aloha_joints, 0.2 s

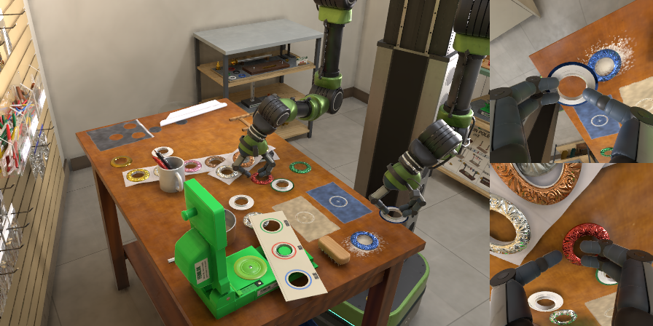R joints -5 -8 116 -23 -81 -140, 448 -224 10, -6 4 -100, -80 60 7, 24, tips 0 -21 130, 12 20 130, -12 20 130. L joints 12 -10 130 33 -95 132, 411 230 79, 0 1 -100, 69 -72 -1, 31, tips 0 24 129, 12 -24 131, -12 -23 131. Torso joints 599. Base. Camera 1387 571 827, -63 -57 -53, -67 74 1
[0.205, -0.179, 2.270, 0.570, -1.655, 2.308, 0.24, 0.000, 0.024, 0.129, 0.012, -0.024, 0.131, -0.012, -0.023, 0.131, -0.091, -0.132, 2.029, -0.410, -1.418, -2.441, 0.19, 0.000, -0.021, 0.130, 0.012, 0.020, 0.130, -0.012, 0.020, 0.130, 0.599, 0.000, 0.000, 0.000]

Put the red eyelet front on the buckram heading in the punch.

[0.205, -0.179, 2.270, 0.570, -1.655, 2.308, 0.13, 0.000, 0.020, 0.126, 0.012, -0.021, 0.130, -0.012, -0.021, 0.129, -0.092, -0.139, 2.010, -0.412, -1.392, -2.429, 0.19, 0.000, -0.022, 0.129, 0.012, 0.020, 0.130, -0.012, 0.020, 0.130, 0.599, 0.000, 0.000, 0.000]
